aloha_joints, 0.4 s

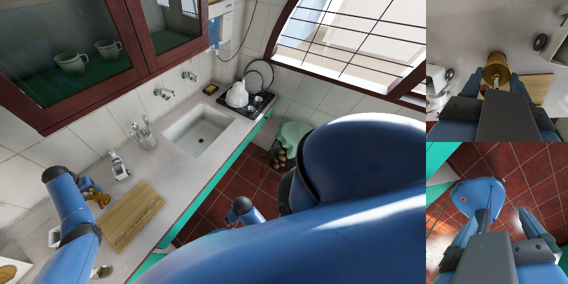R joints -3 -42 124 0 -83 3, 174 -211 852, 0 0 -100, 0 -100 0, 94. L joints 17 35 58 0 -93 -8, 611 381 927, 0 0 -100, 15 -99 0, 62. Torso joints 786. Base. Camera 95 -35 1703, 52 -29 -80, -48 -88 0
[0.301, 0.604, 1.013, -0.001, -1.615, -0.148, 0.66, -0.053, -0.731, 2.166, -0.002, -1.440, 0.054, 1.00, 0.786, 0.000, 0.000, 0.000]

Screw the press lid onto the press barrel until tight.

[0.302, 0.642, 0.864, 0.000, -1.511, -0.254, 0.53, -0.077, -0.714, 2.160, -0.004, -1.457, 0.079, 1.00, 0.786, 0.000, 0.000, 0.000]
